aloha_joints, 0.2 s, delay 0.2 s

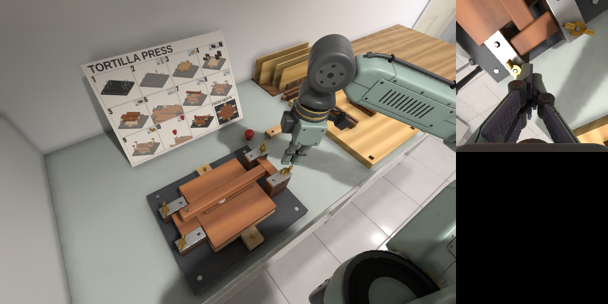R joints 76 111 -56 124 127 -103 -14, 535 -30 1020, 0 0 -100, 96 -29 0, 0. Torso joints 597. Base. Camera 261 218 1444, 60 -19 -78, -26 -96 3
[1.325, 1.932, -0.979, 2.167, 2.221, -1.805, -0.245, 0.00, 0.597, 0.000, 0.000, 0.000]

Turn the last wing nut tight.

[1.407, 1.902, -0.909, 2.245, 2.263, -1.824, -0.235, 0.00, 0.597, 0.000, 0.000, 0.000]
